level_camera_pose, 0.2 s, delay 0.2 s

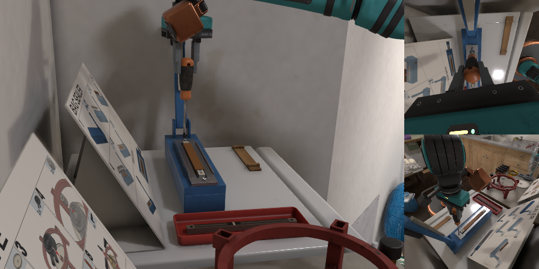R -35 173 1052, -2 100 3, 93 0 38, 31. Camera 429, 1 31 95, 100 -2 0
R491543513498600503593500538031

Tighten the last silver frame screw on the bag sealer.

R492545513499600503549498587022
